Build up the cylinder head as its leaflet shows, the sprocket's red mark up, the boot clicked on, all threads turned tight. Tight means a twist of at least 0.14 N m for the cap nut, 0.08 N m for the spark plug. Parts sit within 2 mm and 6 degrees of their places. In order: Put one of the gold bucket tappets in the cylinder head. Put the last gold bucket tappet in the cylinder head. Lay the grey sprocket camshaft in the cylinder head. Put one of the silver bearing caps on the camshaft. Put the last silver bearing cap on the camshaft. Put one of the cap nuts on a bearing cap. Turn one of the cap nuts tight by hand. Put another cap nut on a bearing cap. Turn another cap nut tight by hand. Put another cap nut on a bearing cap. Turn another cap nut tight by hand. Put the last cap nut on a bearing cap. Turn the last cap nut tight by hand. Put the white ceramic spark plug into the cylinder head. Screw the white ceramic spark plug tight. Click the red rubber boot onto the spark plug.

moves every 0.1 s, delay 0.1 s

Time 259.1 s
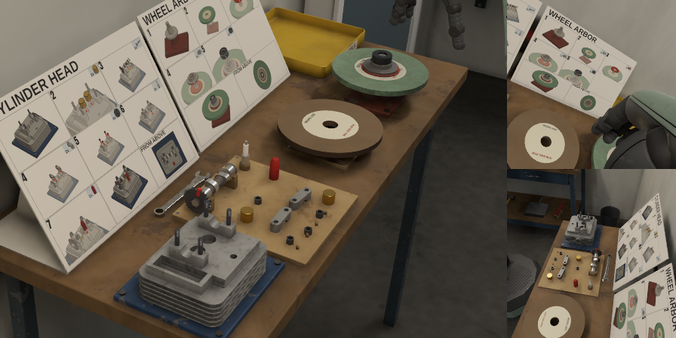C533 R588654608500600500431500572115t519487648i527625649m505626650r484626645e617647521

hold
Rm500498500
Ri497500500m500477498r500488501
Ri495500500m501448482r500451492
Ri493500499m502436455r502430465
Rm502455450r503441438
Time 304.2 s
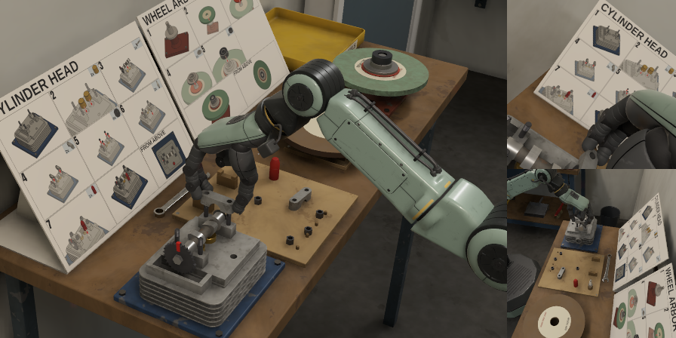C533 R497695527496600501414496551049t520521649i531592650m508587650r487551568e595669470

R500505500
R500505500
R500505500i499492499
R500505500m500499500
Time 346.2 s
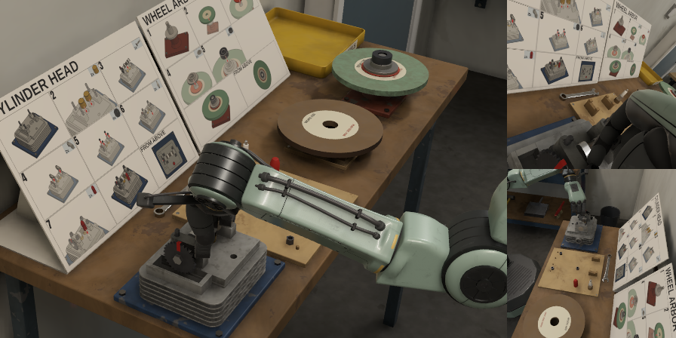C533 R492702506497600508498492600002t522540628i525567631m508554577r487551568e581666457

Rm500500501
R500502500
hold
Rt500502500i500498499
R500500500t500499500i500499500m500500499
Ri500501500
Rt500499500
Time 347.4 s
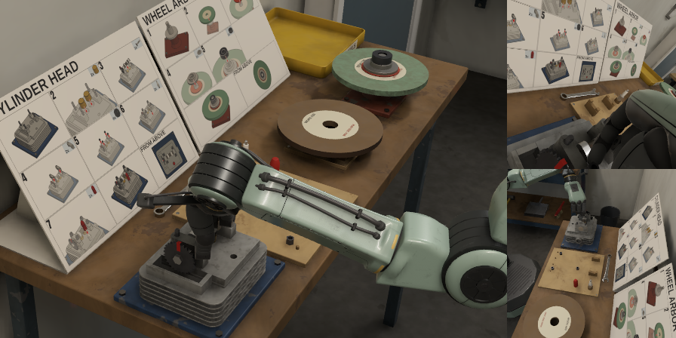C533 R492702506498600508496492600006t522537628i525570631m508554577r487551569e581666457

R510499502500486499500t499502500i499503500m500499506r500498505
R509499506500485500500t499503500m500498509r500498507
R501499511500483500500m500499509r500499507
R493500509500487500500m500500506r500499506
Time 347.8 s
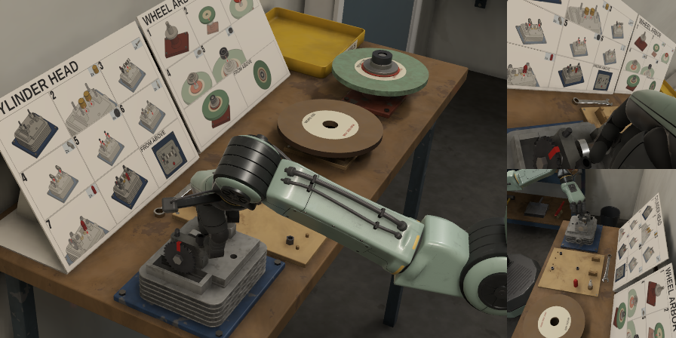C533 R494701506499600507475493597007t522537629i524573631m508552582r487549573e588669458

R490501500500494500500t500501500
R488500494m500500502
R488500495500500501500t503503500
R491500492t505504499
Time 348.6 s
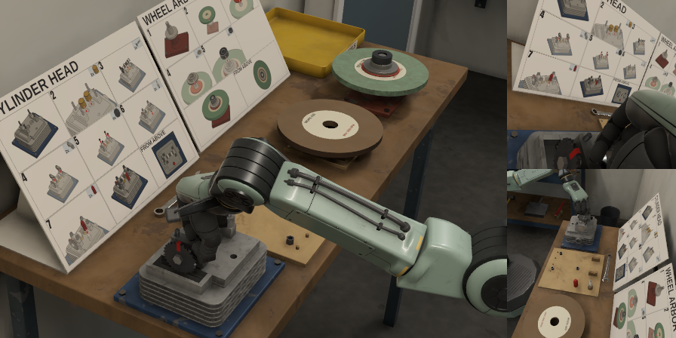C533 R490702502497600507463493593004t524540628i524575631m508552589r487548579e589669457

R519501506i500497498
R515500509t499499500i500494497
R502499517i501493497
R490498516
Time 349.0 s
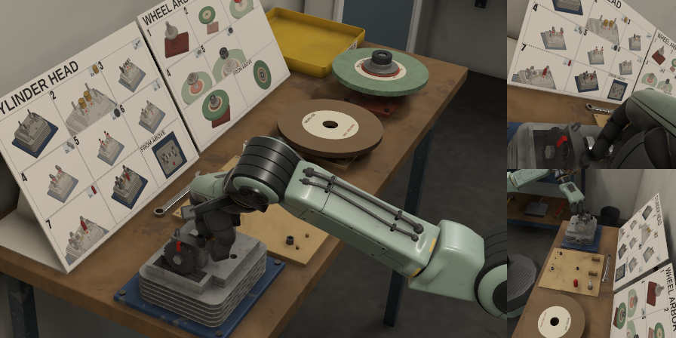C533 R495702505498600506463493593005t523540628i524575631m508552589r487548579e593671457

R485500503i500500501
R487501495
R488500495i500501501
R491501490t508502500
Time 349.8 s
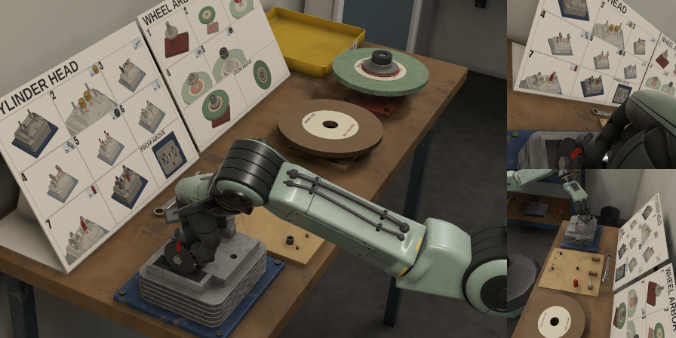C533 R490702502498600507463493593004t525540629i524573631m508552589r487548579e589669457

R519500507
R519500513i499499499
R513499526
R508498527i497499499
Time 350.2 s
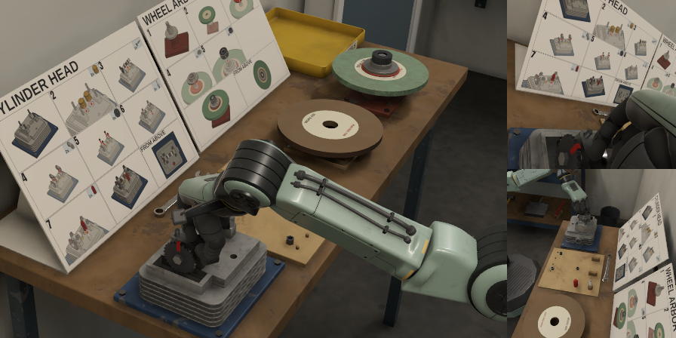C533 R490702502497600507461493592005t523539629i526574631m508552589r487548579e591670457

R496497508i499499499
R487500493
R485502491t500501500
R488501487i500500501
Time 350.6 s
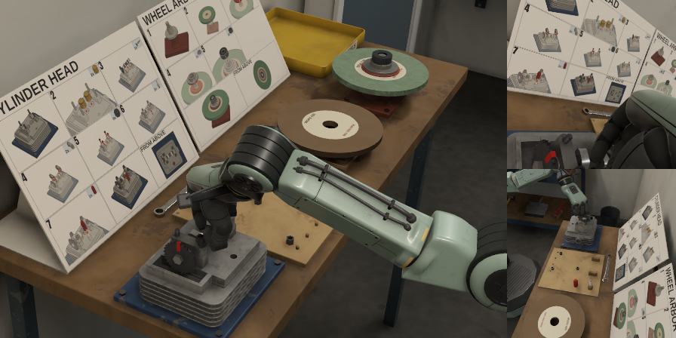C533 R492701509498600506463493593006t518538628i524574630m508552589r487548579e589669459

R495502479t508503501
R503503483t507504499
R510501497t502501500
R514500506t500499500
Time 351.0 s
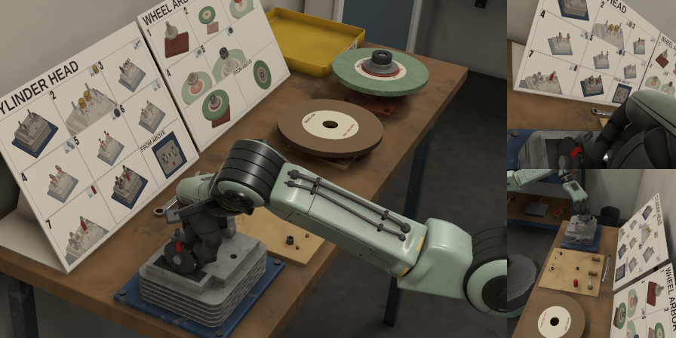C533 R490702502497600507463493593004t523540629i524574631m508552589r487548579e589669457

R519501507t498499500i499499499
R518500513i499499499
R513499526
R508498528i498499499
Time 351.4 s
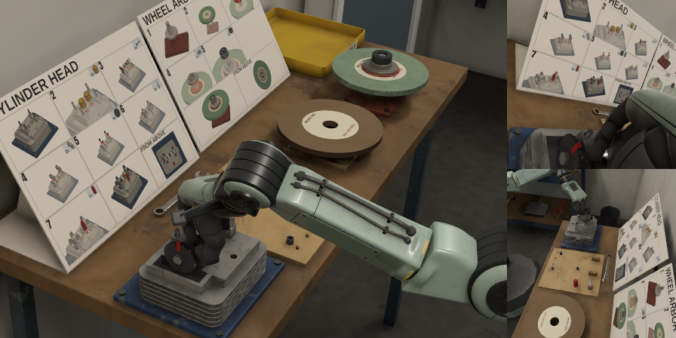C533 R490702502497600507461493592005t522539629i525573631m508552589r487548579e591670457

R501498512499502501500i499500500
R490499497
R485501492t501502499
R488501486
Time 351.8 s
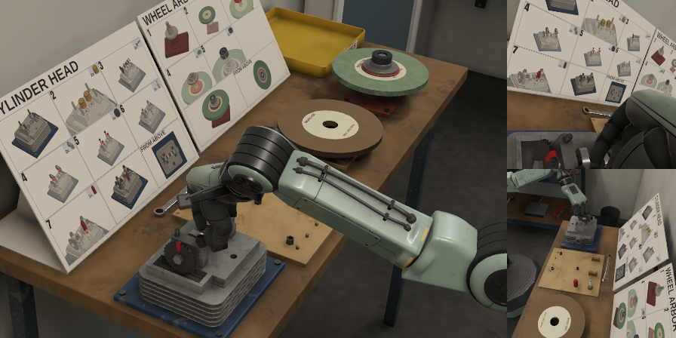C533 R493702509498600506464493593006t518538629i524573630m508552589r487548579e589669459

R495501477t509503499
R501502481t510504499
R509502497t502501500
R514500506
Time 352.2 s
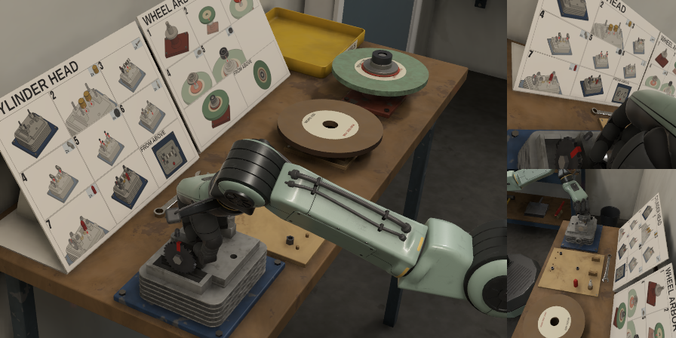C533 R490702502497600507463493593004t523540628i524574631m508552589r487548579e589669457

R520501508t498499501
R517501509t499499500
R507501514
R503500516
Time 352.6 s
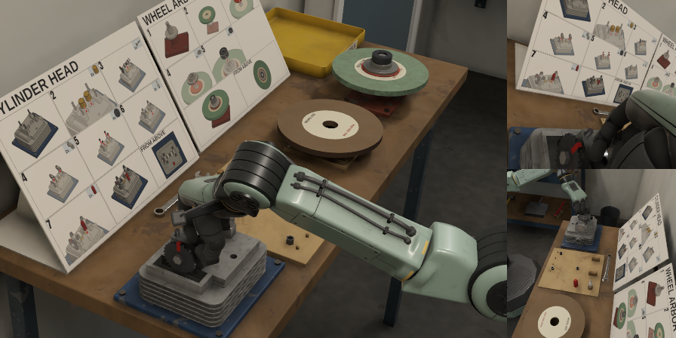C533 R490702501497600507461493592004t522540629i525573630m508552589r487548579e591670457

Ri498504502
R505500505i498502501
R499500499i500501500
hold
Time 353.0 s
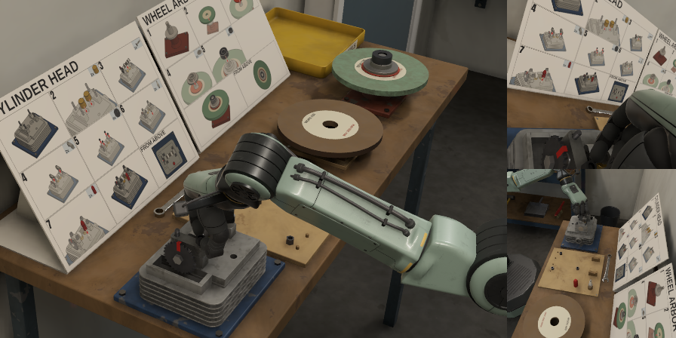C533 R492702506498600506463493593006t522538629i524574631m508552589r487548579e590669458

R502500500
R511498504
R511497508
R503498512
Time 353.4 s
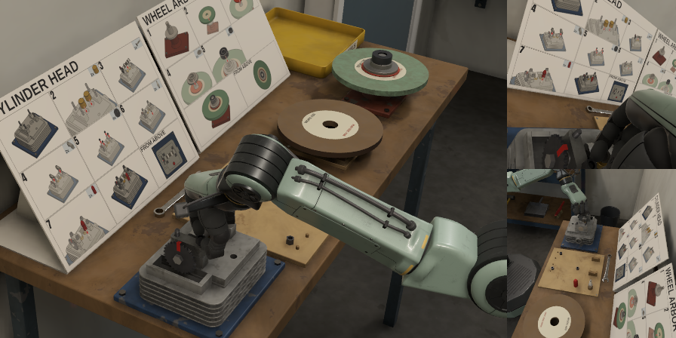C533 R493702506498600507464493593005t523539628i524574630m508552589r487548579e591670458

R494500509
R489501499
R489500493
R489500494
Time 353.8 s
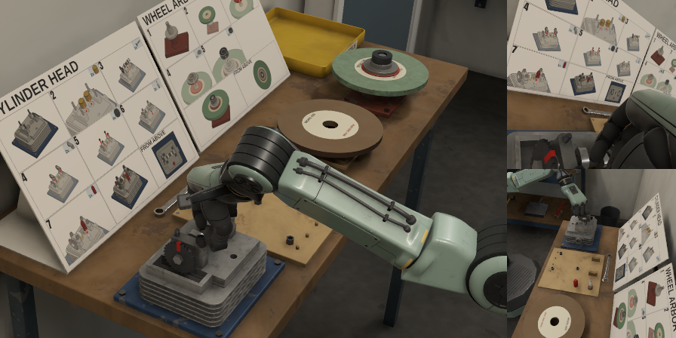C533 R493702509498600506464493593006t519539628i524574630m508552589r487548579e590669459

R491501490t506501501
R495502479t509502500
R501502481
R508501496t502501499
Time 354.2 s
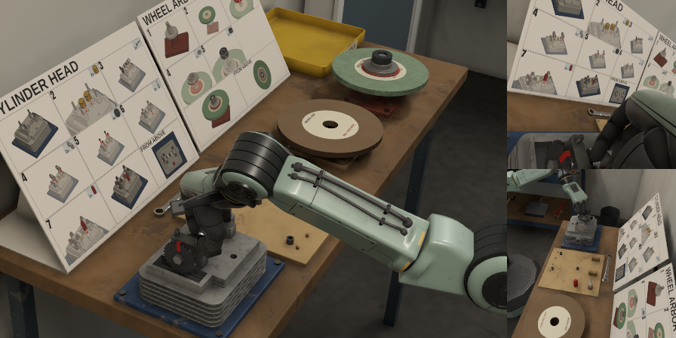C533 R490702504497600506463493593006t522538629i524574630m508552589r487548579e589669457

R515501505t498500500i500496499
R519501505
R512500507i500494498
R498499517i501495498
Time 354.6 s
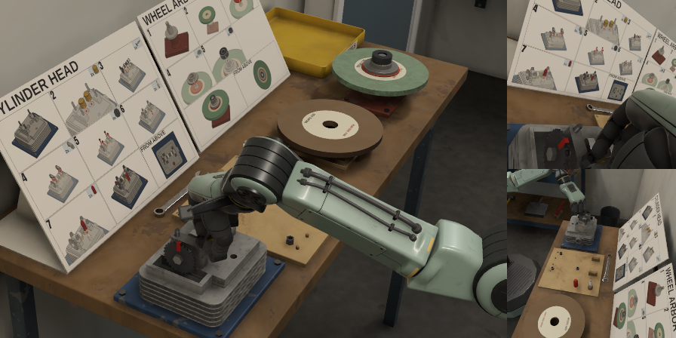C533 R496702504497600506463493593006t523539629i524575631m508552589r487548579e593671457

R488499517i500499500
R486500504
R489500495i500501501
R490499494i500501500
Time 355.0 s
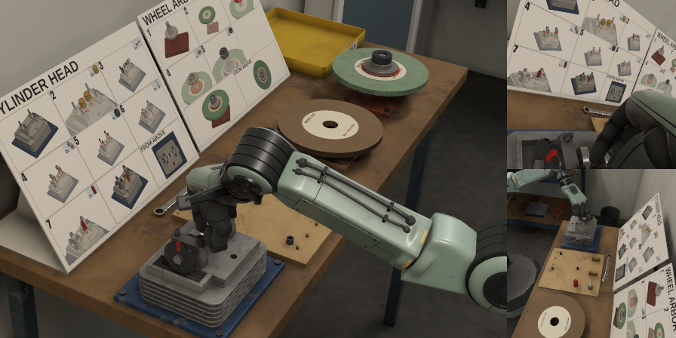C533 R493702509498600506463493593006t519537629i524573630m508552589r487548579e590669459

R492500490t506503500
R495502481t507504499
R503503483t505504498
R510501497t501501499
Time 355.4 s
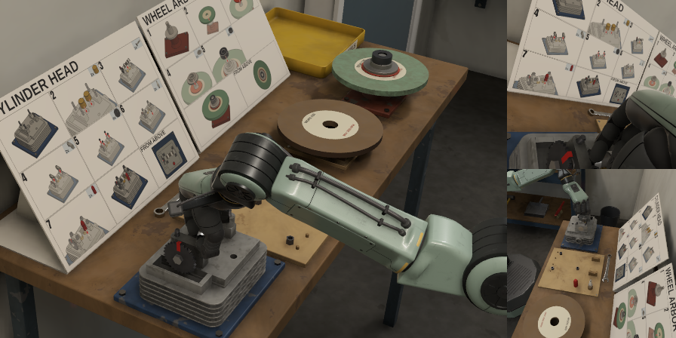C533 R490702504497600507463493593005t523539629i524573630m508552589r487548579e588669458

R515500504t499500500
R518501503i500496499
R512501507i500495498
R499499517t499499500i500495498
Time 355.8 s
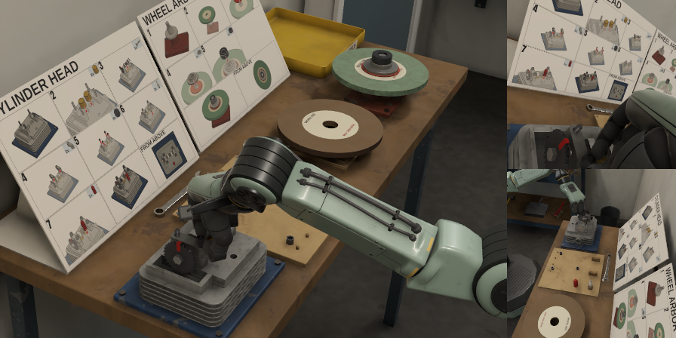C533 R495702504497600506463493593006t523540629i523577632m508552589r487548579e593671457

R489498517i500498499
R487500504i500500501
R489501495i500501501
R489500495t503502500
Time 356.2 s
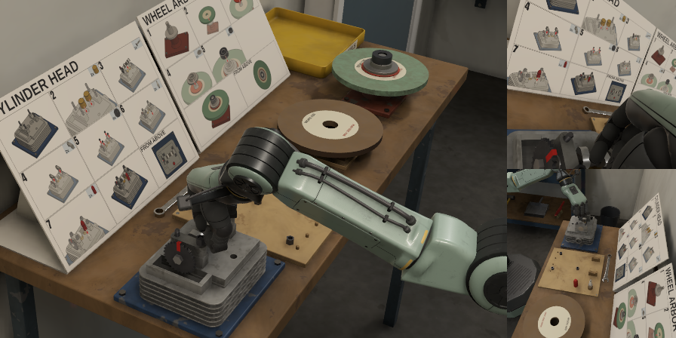C533 R492702509498600506463493593006t518538628i524573631m508552589r487548579e589669459

R491500490t506502501
R495502480t508503500
R502503482t507504499
R510501497t501501499
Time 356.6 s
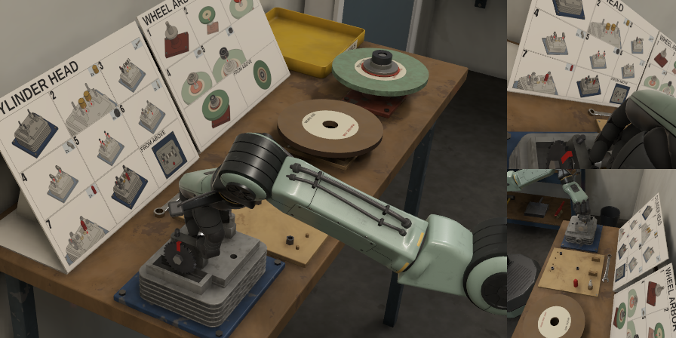C533 R490702504497600506463493593005t522538629i524573631m508552589r487548579e588669457

R516500504t498500500
R518501504i500496498
R512501507i500494497
R498499517
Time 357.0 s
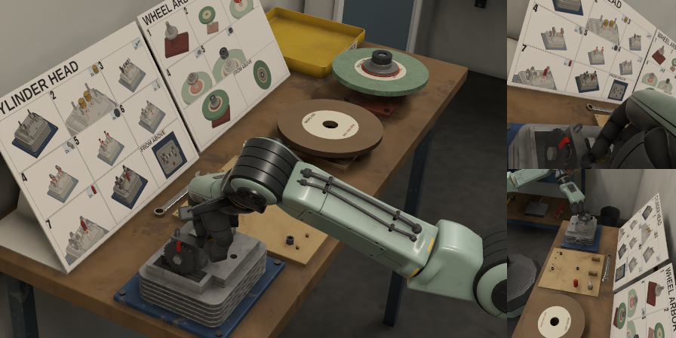C533 R495702504497600506463493593006t523540629i523577632m508552589r487548579e593671457

R488498517i500499499
R487500504i500501501
R490501495
R489500495
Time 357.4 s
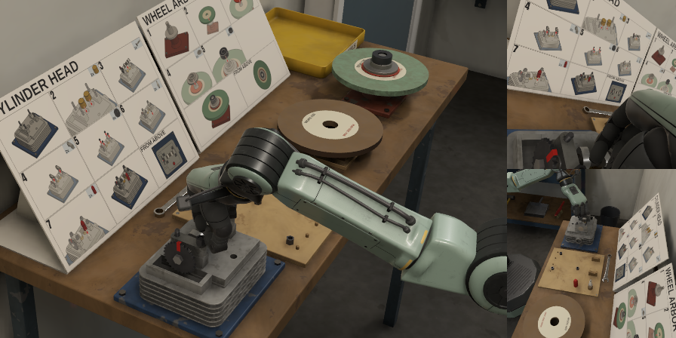C533 R493702509498600506463493593006t519538629i524573630m508552589r487548579e590669459

R491500490t506502499
R496502480t508504498
R503503483t506504498
R510501497t501501500
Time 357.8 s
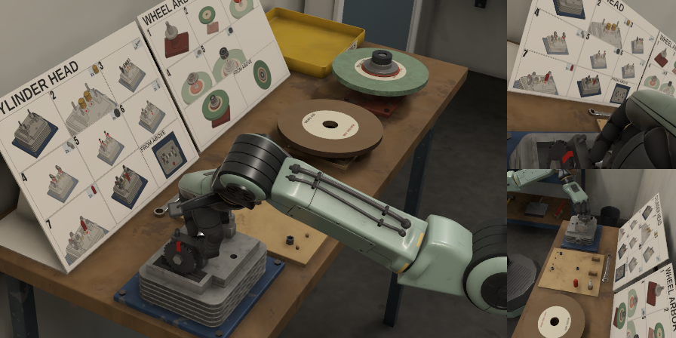C533 R490702504497600507463493593005t523538629i524573631m508552589r487548579e589669457

R515500504t498500500
R518500504i500496498
R512500507i500494497
R498499517
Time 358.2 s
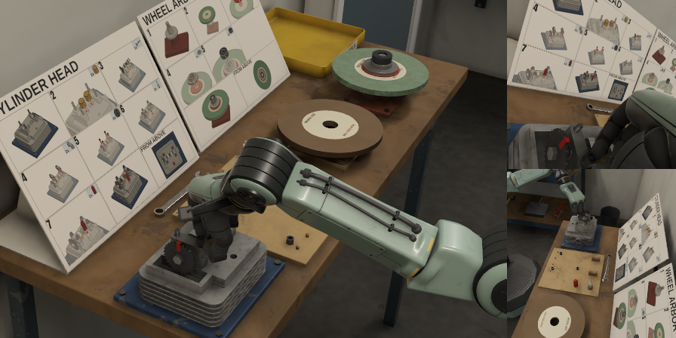C533 R495702504497600506463493593006t523540628i523577632m508552589r487548579e593671457

R489499517i500499500
R487500504
R489500495i500501501
R489500495
